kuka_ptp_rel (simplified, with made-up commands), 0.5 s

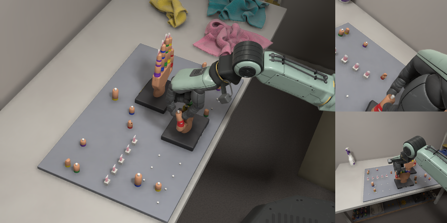R joints -9 -6 117 -15 -75 23, 535 38 130, 4 0 -100, 97 -26 4, 0, tips 18 47 146, 20 78 151, 8 54 76, -14 52 68. Torso joints 661. Base. Camera 523 1120 1154, 3 -73 -69, -98 -14 10

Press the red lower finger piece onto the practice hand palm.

PTP_REL {A1 0.00, A2 -0.14, A3 0.53, A4 0.03, A5 -0.37, A6 -0.11}
GRIP(0.5)
